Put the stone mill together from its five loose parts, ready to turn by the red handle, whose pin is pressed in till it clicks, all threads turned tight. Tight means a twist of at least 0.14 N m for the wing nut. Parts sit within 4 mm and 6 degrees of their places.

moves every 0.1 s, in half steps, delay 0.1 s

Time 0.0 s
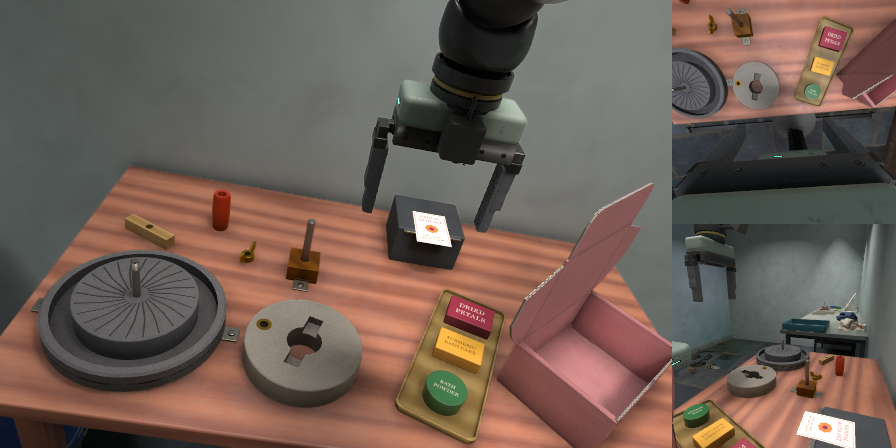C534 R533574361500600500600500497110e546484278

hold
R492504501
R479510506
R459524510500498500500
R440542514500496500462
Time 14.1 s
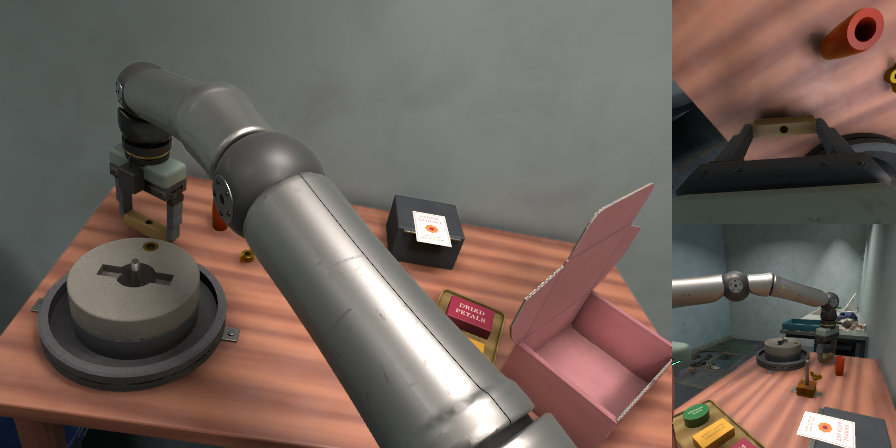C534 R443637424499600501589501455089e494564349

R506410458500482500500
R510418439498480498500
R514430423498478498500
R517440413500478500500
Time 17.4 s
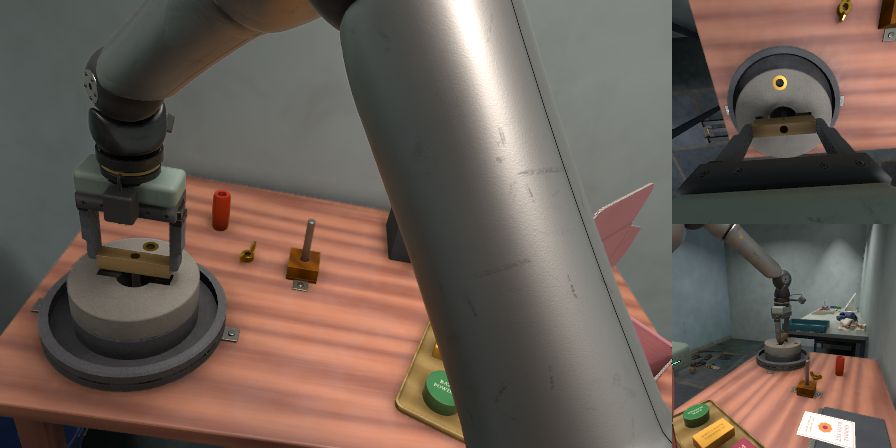C534 R453616377500600501600500497089e505509321

hold
R500500500
R500506500
R500506500
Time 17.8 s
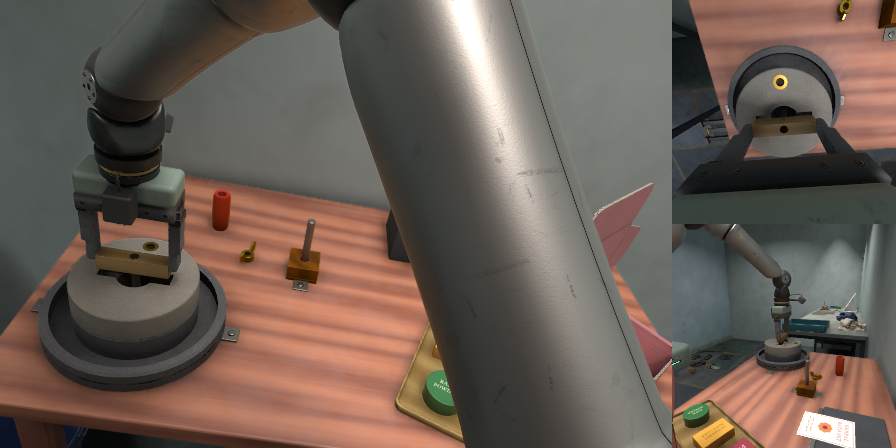C534 R453616377500600501600500497089e505509321

R500508500
hold
hold
R500504500
R500502502
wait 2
R498500498
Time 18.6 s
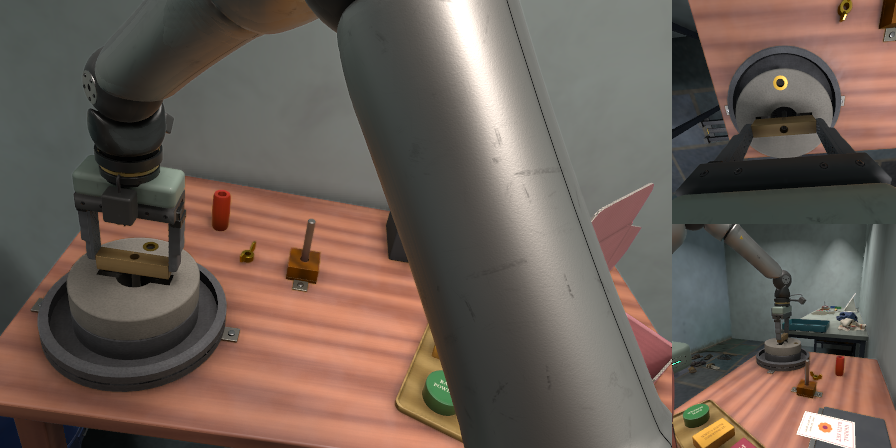C534 R453617377500600500600500497089e505509321

hold
R500500498
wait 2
R500500500
R500502500
R500504500
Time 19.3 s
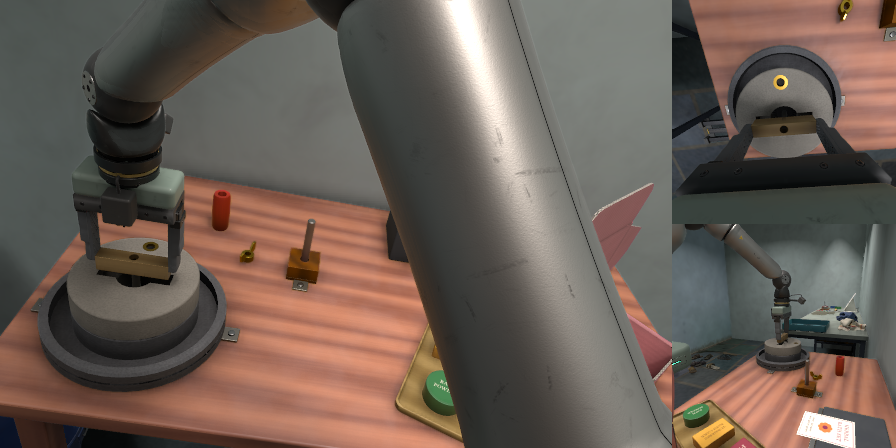C534 R453617377500600501600500497089e505509321

hold
hold
hold
R502506500
R502512502
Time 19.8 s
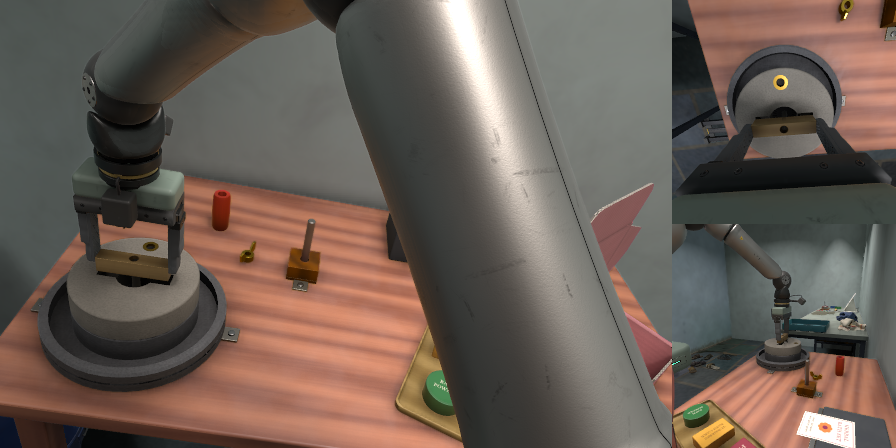C534 R453617377500600501600500497089e505510321

R502514502
R500514500
R500514500
R500512500
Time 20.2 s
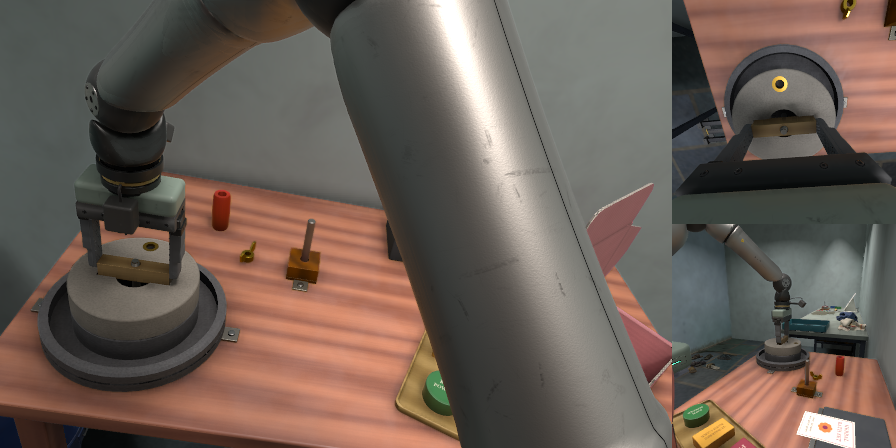C534 R453620377500600500600500497089e504511322

R500508500
hold
hold
R500500500500502500512
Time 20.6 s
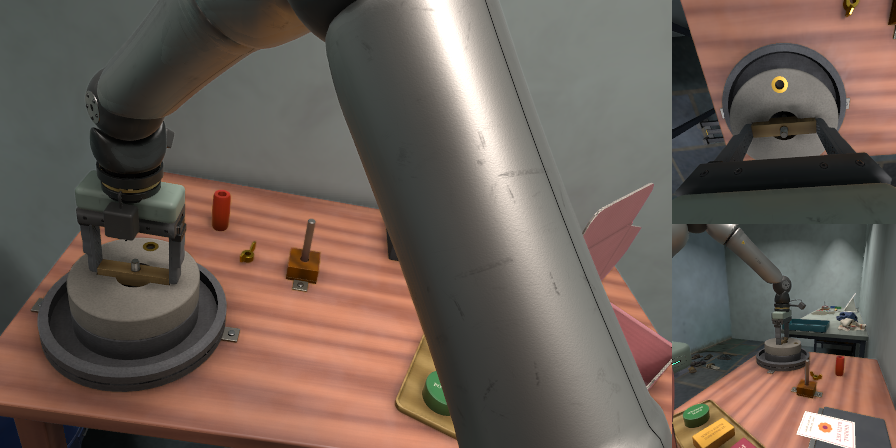C534 R453622377500600501600500497089e504511322

hold
hold
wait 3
R500486500
R502470502
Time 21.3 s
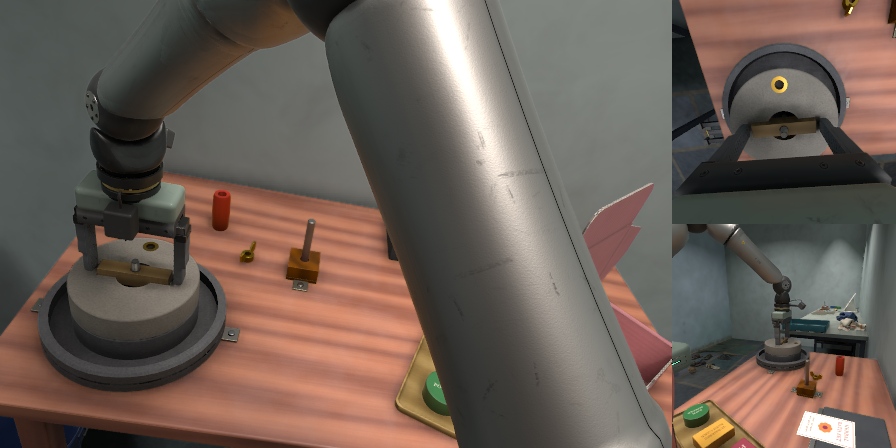C534 R453622377500600501600500496101e504511322

R507458509
R518460522500498500500
R537474548
R555494570500498498460
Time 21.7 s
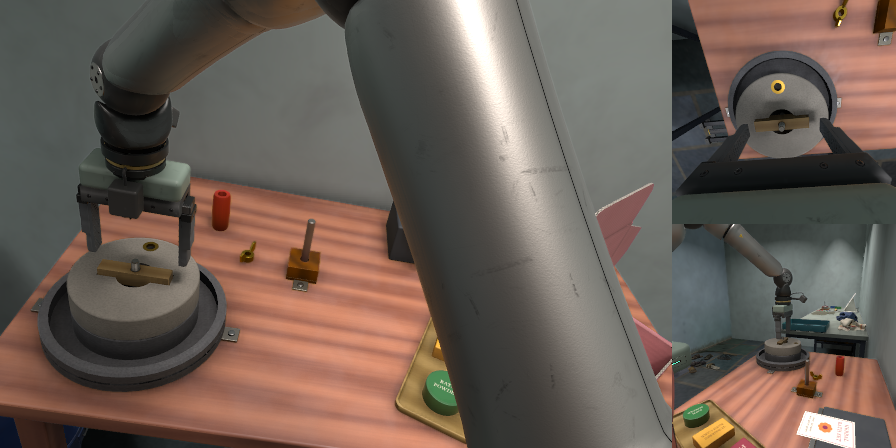C534 R455614380500600501600500497101e506509321

R564510581500500498460
R564520581500500500460
R564530581500498500477
R564536581500498500500
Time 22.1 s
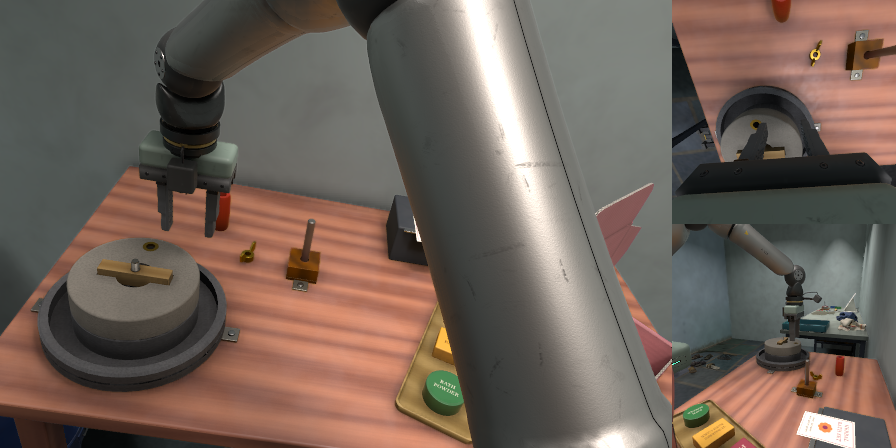C534 R468615396500600501600500497044e511513330

R560544579
R557550572500498500500
R544556557
R530556539
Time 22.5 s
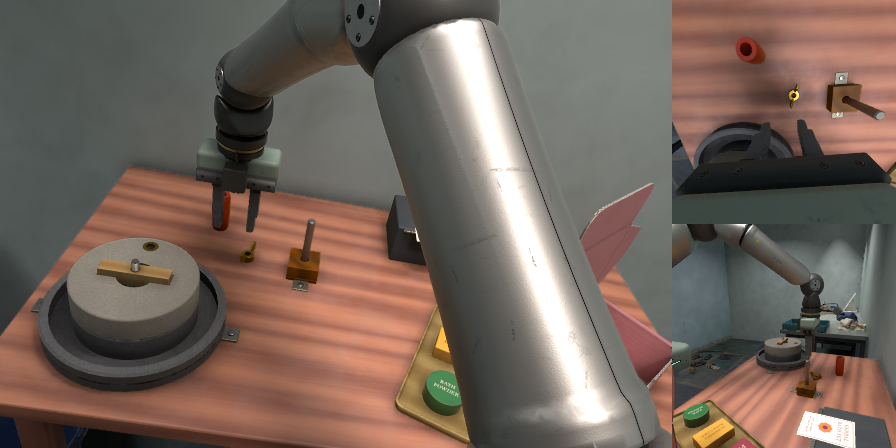C534 R481624414500600500600500499038e515523342

R516544520
R505530507
R500514502
hold
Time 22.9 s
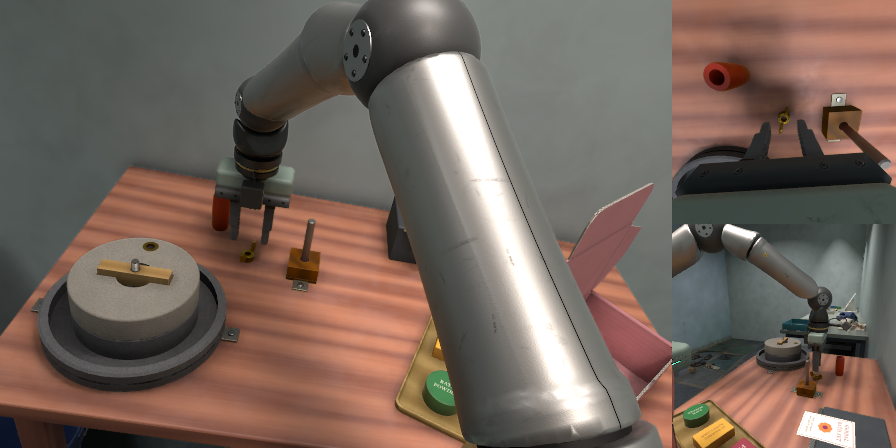C534 R485634419500600500600500499038e516530347

hold
hold
R500512498500496500500
R500522498500494500500
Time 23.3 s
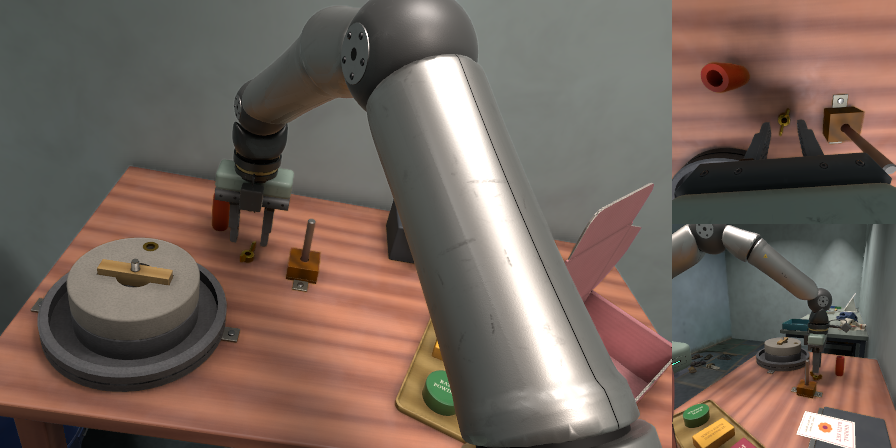C534 R485635419500600500600500499038e516531347

R500530498
R500528500
R500524500
R500516500
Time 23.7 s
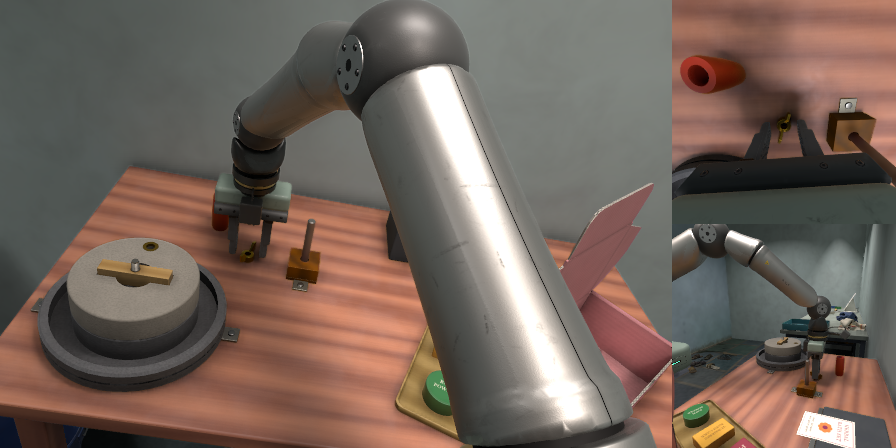C534 R485641419500600500600500502038e515533349

R500508500
R500504500
hold
R500502500500500500462
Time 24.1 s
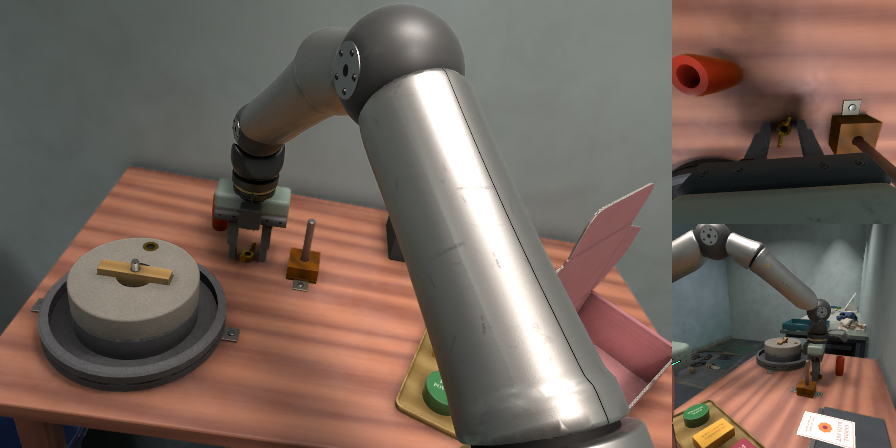C534 R485643419500600500600500502038e515534349

hold
hold
hold
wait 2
R500484500
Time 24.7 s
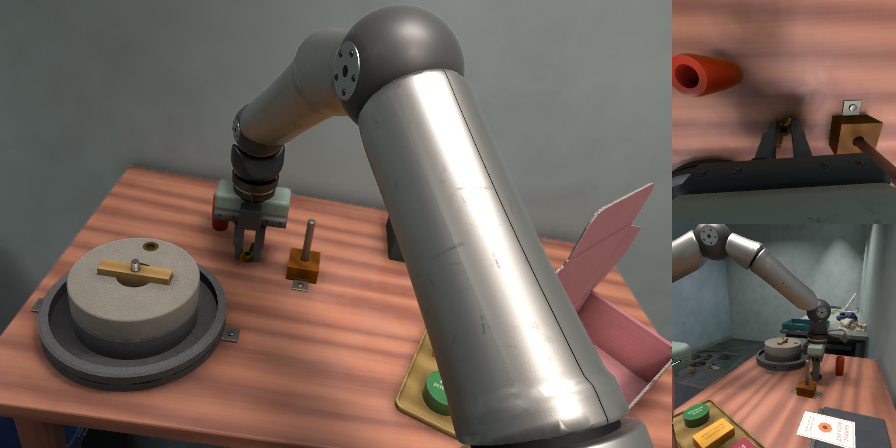C534 R485643419500600500600500502019e515535349

R500468500500502500500
R498450496500514500500
R493438491500528500500
R486434482500536500500
